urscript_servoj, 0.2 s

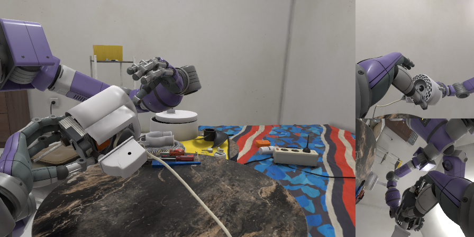R joints 97 13 -47 67 -34 87 17, 554 105 225, 4 99 11, -96 1 29, 75, tips 24 4 124, 21 94 126, 4 93 126, -13 92 122. L joints 76 57 -8 90 144 -71 -32, 562 236 310, -12 -88 -45, -58 43 -69, 96, tips 15 13 123, 21 -106 124, 4 -107 126, -12 -107 121. Torso joints 52. Camera 960 -124 375, -60 77 -23, 79 62 2
servoj([1.6870, 0.2193, -0.8177, 1.1633, -0.5869, 1.5240, 0.2946]) # right
rq_move(55) # right
set_thumb([0.024, 0.004, 0.124]) # right
set_index([0.021, 0.094, 0.126]) # right
set_middle([0.004, 0.093, 0.126]) # right
set_ring([-0.013, 0.092, 0.122]) # right
servoj([1.3344, 0.9910, -0.1310, 1.5705, 2.5182, -1.2447, -0.5657]) # left
rq_move(0) # left
set_thumb([0.015, 0.013, 0.123]) # left
set_index([0.021, -0.106, 0.124]) # left
set_middle([0.004, -0.107, 0.126]) # left
set_ring([-0.012, -0.107, 0.121]) # left
set_torso([0.052])

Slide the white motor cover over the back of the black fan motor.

servoj([1.6871, 0.2183, -0.8163, 1.1642, -0.5840, 1.5251, 0.2914]) # right
rq_move(94) # right
set_thumb([0.018, 0.065, 0.105]) # right
set_index([0.021, 0.058, 0.123]) # right
set_middle([0.005, 0.074, 0.123]) # right
set_ring([-0.012, 0.085, 0.122]) # right
servoj([1.3398, 0.9925, -0.1306, 1.5626, 2.5193, -1.2531, -0.5643]) # left
set_index([0.021, -0.105, 0.124]) # left
set_ring([-0.012, -0.106, 0.121]) # left
